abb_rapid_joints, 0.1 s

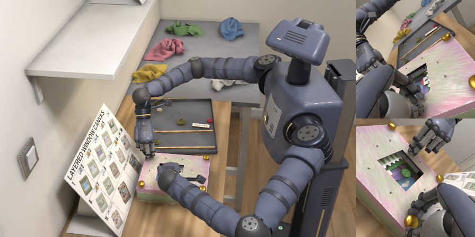R joints 72 41 -76 85 106 -67 -55, 545 -131 84, 0 0 -100, -1 100 0, 18, tips 14 29 124, 24 62 126, 6 62 125, -10 40 58, -21 40 53. L joints 67 45 -79 100 115 -51 -57, 469 55 85, -1 -27 -96, 8 96 -27, 3, tips 15 -39 124, 23 -57 126, 6 -56 126, -10 -40 67, -22 -39 60. Torso joints 658. Base. Camera 554 1149 1165, -8 -81 -59, -99 11 -2
T_ROB_R: MoveAbsJ [71.8,41.0,-76.3,84.7,105.5,-67.0,-54.7], vmax, fine, tool0;
T_ROB_R: g_MoveTo 17.8;
T_ROB_R: Set_thumb [13.8,29.5,124.2];
T_ROB_R: Set_index [24.0,62.3,125.8];
T_ROB_R: Set_middle [5.9,62.3,124.9];
T_ROB_R: Set_ring [-9.6,40.4,58.1];
T_ROB_R: Set_little [-21.3,40.1,52.6];
T_ROB_L: MoveAbsJ [66.8,45.0,-78.9,99.8,114.9,-51.0,-57.5], vmax, fine, tool0;
T_ROB_L: g_MoveTo 2.6;
T_ROB_L: Set_thumb [15.0,-38.7,123.6];
T_ROB_L: Set_index [23.3,-56.6,125.6];
T_ROB_L: Set_middle [6.3,-56.2,125.6];
T_ROB_L: Set_ring [-9.8,-40.2,66.5];
T_ROB_L: Set_little [-21.6,-39.4,59.6];
Set_torso [658.2];
Set_base [0.0,0.0,0.0];

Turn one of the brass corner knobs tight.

T_ROB_R: MoveAbsJ [72.1,45.7,-78.8,93.9,94.2,-55.7,-28.7], vmax, fine, tool0;
T_ROB_R: g_MoveTo 2.8;
T_ROB_R: Set_thumb [16.8,40.5,121.2];
T_ROB_R: Set_index [23.3,55.8,123.9];
T_ROB_R: Set_middle [5.9,58.3,122.9];
T_ROB_R: Set_ring [-9.7,40.9,57.3];
T_ROB_R: Set_little [-21.1,40.6,51.4];
T_ROB_L: MoveAbsJ [65.5,44.5,-79.4,98.6,114.8,-50.8,-58.9], vmax, fine, tool0;
T_ROB_L: g_MoveTo 24.0;
T_ROB_L: Set_thumb [13.4,-18.4,126.7];
T_ROB_L: Set_index [22.9,-56.1,125.4];
T_ROB_L: Set_ring [-9.9,-40.2,66.9];
T_ROB_L: Set_little [-21.2,-39.6,59.7];
